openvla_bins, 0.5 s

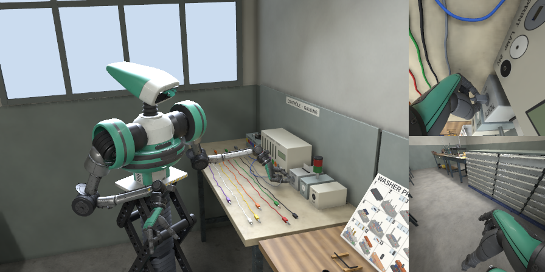R -152 403 1275, 47 87 -16, -70 26 -67, 72, tips 15 -12 123, 15 106 124, 6 43 74, -10 40 66, -22 39 60. L 453 230 1846, 87 25 -43, 16 -96 -23, 2, tips 8 -36 123, 15 -61 126, 6 -45 63, -10 -43 56, -22 -42 51. Base. Camera 850, -5 -95 -30

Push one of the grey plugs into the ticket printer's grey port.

128 128 128 128 128 128 190 128 128 128 128 128 128 128 128 128 128 128 128 128 128 128 130 126 125 121 126 129 0 128 127 127 128 128 127 128 128 128 128 128 128 128 128 128 128 128 128
